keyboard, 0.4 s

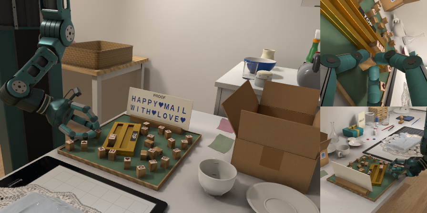R -168 350 719, 93 29 -24, -8 -48 -88, 13, tips 0 -18 152, 9 5 149, -15 9 152. Base. Camera 399, 3 35 94, 100 -8 0

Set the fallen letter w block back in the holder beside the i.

> f8 x13 thumb 0 -3 1 index 3 2 1 middle -4 2 2
